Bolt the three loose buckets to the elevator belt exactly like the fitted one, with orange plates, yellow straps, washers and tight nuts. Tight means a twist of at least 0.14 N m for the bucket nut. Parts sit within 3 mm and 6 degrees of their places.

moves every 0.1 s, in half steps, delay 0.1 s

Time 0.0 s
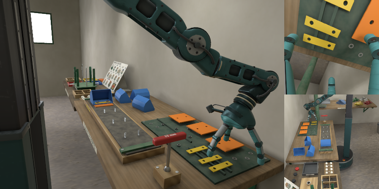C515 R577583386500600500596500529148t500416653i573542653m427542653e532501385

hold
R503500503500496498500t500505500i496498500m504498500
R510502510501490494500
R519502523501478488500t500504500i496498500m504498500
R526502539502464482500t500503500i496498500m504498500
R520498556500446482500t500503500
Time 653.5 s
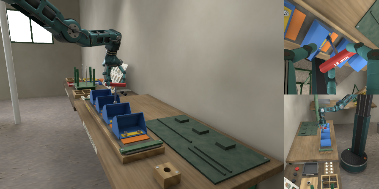C515 R462553496516595474549470419072t500456652i538522652m462522652e423491443

R479512483472392461500
R485510478481390459500
R492504473490388463500
R500498471496388470500
R509486471500390482500
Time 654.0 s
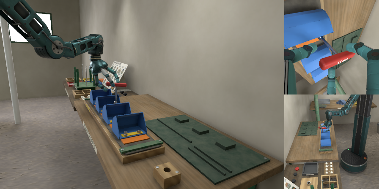C515 R460555491564577497577436494072t500456652i538522652m462522652e407510434

R514476476502392490500
R516476483501390496500
R517482488500390498500
R521488490498390500500
R524492493498392500500
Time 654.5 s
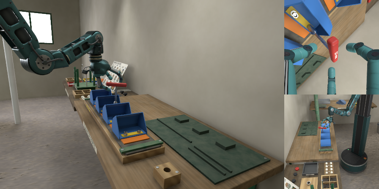C515 R462550487540571558541430558072t500456652i538522652m462522652e407520416

R525496498492392500500
R526496504480388497500
R524494510471386491500
R522490513467388482500
R514500518465390472500
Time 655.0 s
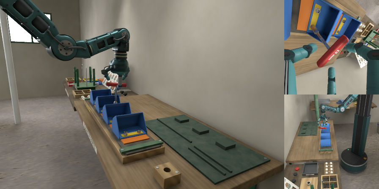C515 R468549486474579555466439572072t500456652i538522652m462522652e427504425

R508524520470392460500
R501534513484432472500
R493528494503516505500
R488518483520584529500
R486514478532608532500
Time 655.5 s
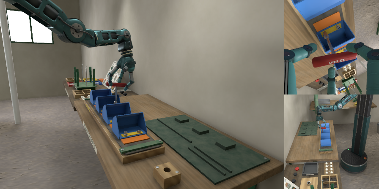C515 R469553488466592520420460546072t500456652i538522652m462522652e430492436

R482512481535612524500
R472510487533612516500
R468506497525612508500
R469504503514610503500
R473502508508608502500
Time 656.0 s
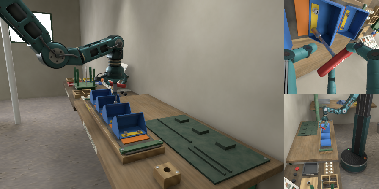C515 R465556486500573568499432573072t500456652i538522652m462522652e417516416

R479502512504608499500
R482502514500610500500
R488500518500610502500
R489498522499610504500
R492496525497610514500
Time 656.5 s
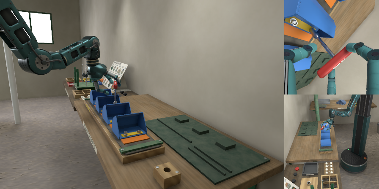C515 R461556488560571537560430538072t500456652i538522652m462522652e403520420

R498494526499612524500
R505492524505614534500
R512490521513612540500
R517488516524610540500
R516488512531604536500
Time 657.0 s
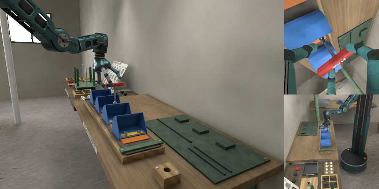C515 R460555494546585476575448459072t500456652i538522652m462522652e414498443

R504496501511536513500
R488506489485448484500
R479512483475400466500
R482514480478390460500
R491508475488390462500
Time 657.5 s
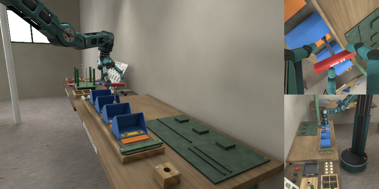C515 R461554494544587476575450456072t500456652i538522652m462522652e415498442

R500500471495388466500
R507488469501388478500
R513476472502390490500
R515474481501392496500
R517480488500392498500
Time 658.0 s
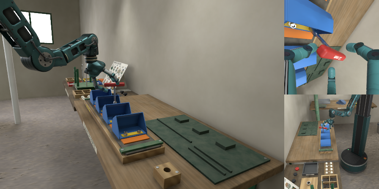C515 R461552488560572535562430535072t500456652i538522652m462522652e404519421

R521488490498392498500
R524492495498392500500
R525496498494390501500
R526496502484388498500
R525494506473388492500
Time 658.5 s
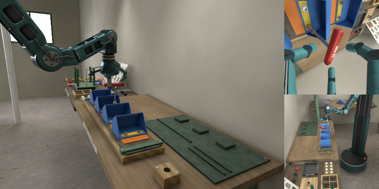C515 R466549486495573568495432573072t500456652i538522652m462522652e422511420

R522490513467388482500
R514496518465388474500
R508518520467392464500
R505534515478418468500
R496530499498498498500
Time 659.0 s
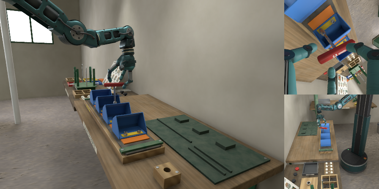C515 R470550488465591522423458548072t500456652i538522652m462522652e430492436

R489520483519574525500
R487516476530608531500
R482512480535612526500
R474508488533612518500
R468506497527612508500
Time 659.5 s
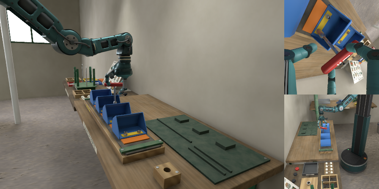C515 R468555486474580554463441572072t500456652i538522652m462522652e426505425

R469504503518610502500
R474502506508608500500
R481500512504608501500
R484500515502608500500
R486500517500610502500
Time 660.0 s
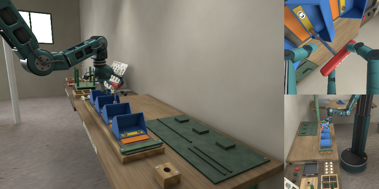C515 R462556487544571556544429556072t500456652i538522652m462522652e404521416

R487500522499610504500
R492498525498610510500
R498494526497612520500
R502492525503614531500
R509490523511612540500
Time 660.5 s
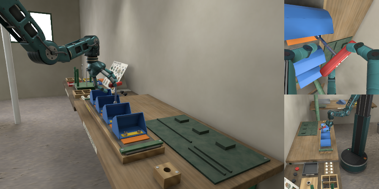C515 R460555492562578492577437489072t500456652i538522652m462522652e409505439

R515488516521610542500
R518488512532608538500
R515492507527580527500
R506496501513536513500
hold
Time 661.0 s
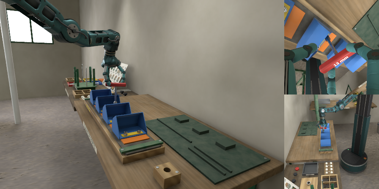C515 R462553496518595473552468421072t500456652i538522652m462522652e422491443

hold
R500502500
hold
hold
R503502497
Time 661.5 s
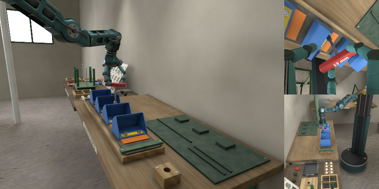C515 R462553496516595474550470419072t500456652i538522652m462522652e423491443

hold
hold
hold
hold
hold
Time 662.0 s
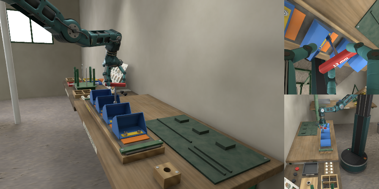C515 R462553496516595474550470419072t500456652i538522652m462522652e423492443

R492504492485456484500
R483510486472410471500
R479512483472392463500
R484510480480390461500
R492504473490388463500
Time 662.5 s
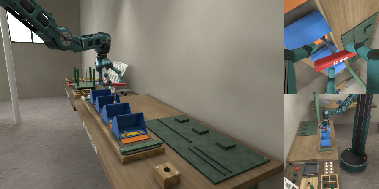C515 R460555492556581485578442477072t500456652i538522652m462522652e410504439

R501498469497388469500
R509486471501390480500
R514476476502390490500
R516476483501392496500
R517482488500392498500
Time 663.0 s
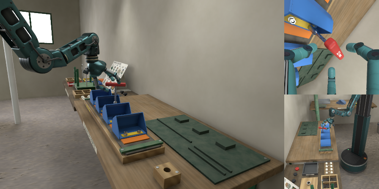C515 R461551487555571544556430543072t500456652i538522652m462522652e404519420

R521488490498392500500
R524492495496390501500
R525496498492388500500
R526496502482388498500
R525494508471388491500
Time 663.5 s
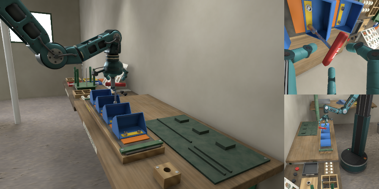C515 R466549486492574567491433573072t500456652i538522652m462522652e418514417

R521490515465388482500
R514500520465388472500
R508522520470390460500
R501534513484432472500
R493528494503518505500
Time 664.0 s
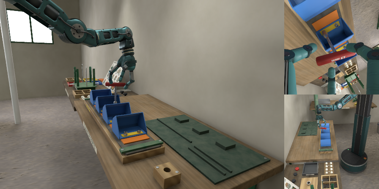C515 R470552488467593516416463540072t500456652i538522652m462522652e430492436

R490518481520584529500
R487514476532608532500
R482512481535612524500
R472510489533612516500
R468506497525610508500
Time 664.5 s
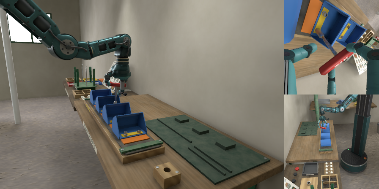C515 R467556486487576564483435574072t500456652i538522652m462522652e422512419

R469504503514610503500
R473502508506608499500
R481502512502610498500
R484500515502610500500
R486500517502608502500
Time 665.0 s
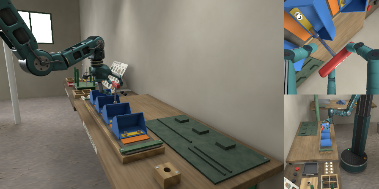C515 R462556487546571553546429554072t500456652i538522652m462522652e406521415

R489500522499608504500
R494496525497610514500
R498494526499614524500
R504492526505614534500
R510490521513612540500
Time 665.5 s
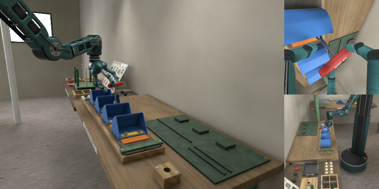C515 R460555492561579490577438485072t500456652i538522652m462522652e407509435

R515488514524608540500
R518488510531602536500
R506496501511534513500
R488506489485448484500
R479512483475402466500
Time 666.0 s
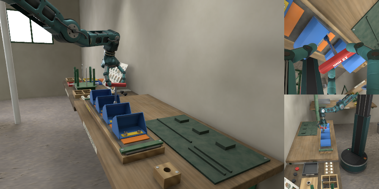C515 R462554494527592472562461432072t500456652i538522652m462522652e422491444

R482512480478392460500
R491508475488388462500
R500500471495388468500
R507488469501388478500
R513478472503390488500
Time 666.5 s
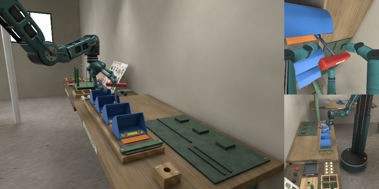C515 R460554489565572522569431522072t500456652i538522652m462522652e404517425

R515476481501392494500
R517480488500392498500
R521486490498390500500
R524492493498390500500
R525496498494390501500
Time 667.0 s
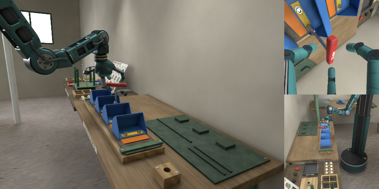C515 R464549486523571566524430567072t500456652i538522652m462522652e410519415

R526496502482390498500
R525494506473388492500
R522490513467388484500
R514496518465388474500
R508518520467390464500
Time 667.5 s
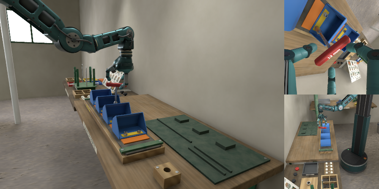C515 R469548487466585541445447564072t500456652i538522652m462522652e430500428

R504534519476404462500
R502524511487446476500
hold
hold
hold
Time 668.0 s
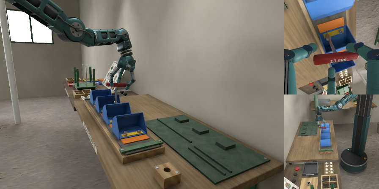C515 R471553489471595509409470529072t500456652i538522652m462522652e428491439

hold
R497502503
R495502505
R495500503
hold
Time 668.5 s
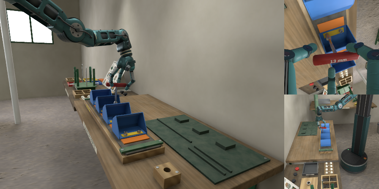C515 R470553489471595509409470530072t500456652i538522652m462522652e428491439

hold
R500500498502506502500
R496504491511542517500
R492510482520584531500
R488512479529604535500
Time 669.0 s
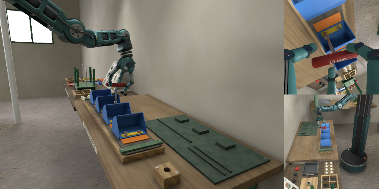C515 R469554489467592521421461546072t500456652i538522652m462522652e429492438

R484510480532604530500
R477508484532606520500
R473506492530610511500
R471504500519610504500
R472502506510610500500
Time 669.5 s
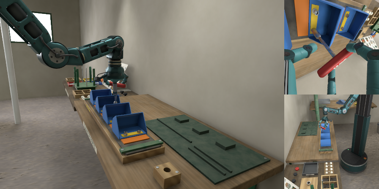C515 R465556486499573568499432573072t500456652i538522652m462522652e419514418

R479500512504608499500
R483500512502606500500
R486500517500606500500
R487500520500610502500
R491498523498612508500
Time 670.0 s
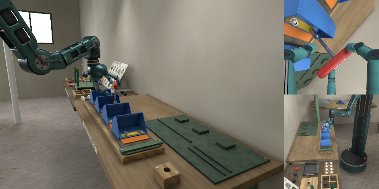C515 R461556488559571539559430539072t500456652i538522652m462522652e403520418

R494496525498612516500
R500492527500610527500
R507490524508610537500
R512490519518608539500
R515490514526606539500
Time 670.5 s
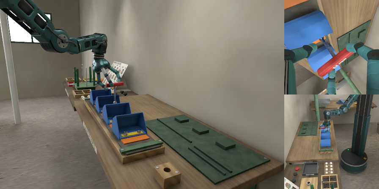C515 R460555494548585478576447462072t500456652i538522652m462522652e412501441

R519488508533606534500
R521490505539606527500
R520492503541606518500
R519494498539606507500i500500501m501499500
R509498498518554502500
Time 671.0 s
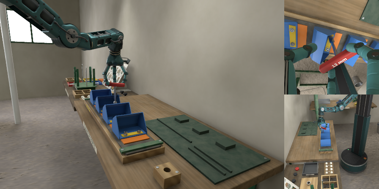C515 R465552496501599489501489401074t500456652i539522652m460523653e422500435

R490504500490468500500m503498500
R479508501468414495500
R477510501462398487500
R477508495462398479500m500500499
R478506487465398472500i500500499m499500500
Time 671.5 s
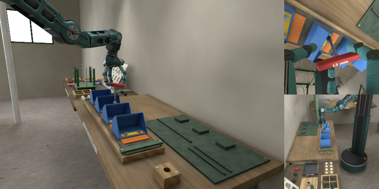C515 R461554496523594473557465426071t500456652i539522653m462522652e421492443

R482500480473398465500
R487490476480398463500
R493484476488398464500
R499484475495396468500
R506488475501394478500
